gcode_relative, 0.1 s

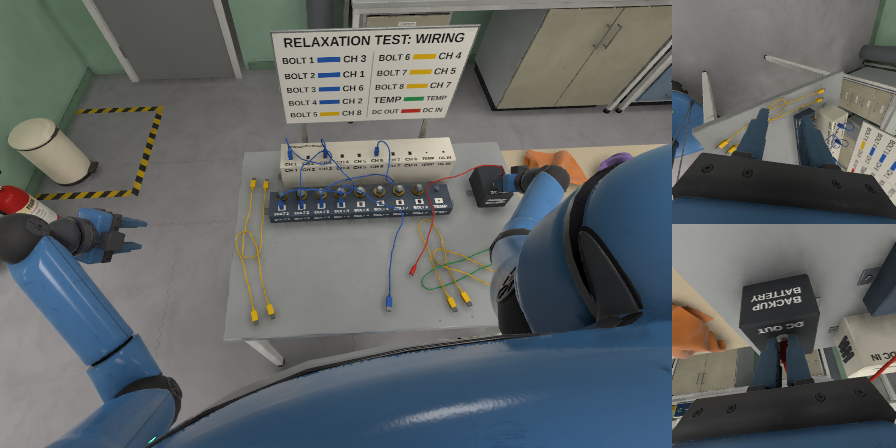R 475 -711 942, 55 -18 -81, 30 95 0, 13. L 554 268 1124, 40 -32 -86, 67 -54 51, 40. Base. Head -21 60. Camera 90 -19 1747, 46 -18 -87, -36 -93 0

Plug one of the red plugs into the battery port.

T1 G91 G1 X0.0 Y0.0 Z2.2 A0.0 B0.0 C0.0 S0.0
